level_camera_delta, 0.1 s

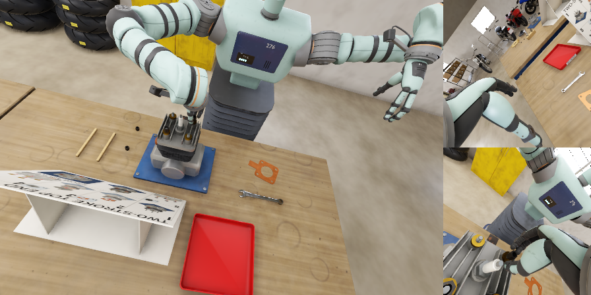R 8 436 421, -2 100 -3, 39 3 92, 22, tips 13 22 105, 20 57 105, 6 56 105. L 501 268 408, 0 100 0, 15 0 99, 81, tips 13 10 103, 18 -89 104, 3 -90 105. Base. Camera 665, 17 79 59, 98 -20 0

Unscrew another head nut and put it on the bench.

R499500500498554501499t500500500i500500500m500499500 L500500500 B500500500
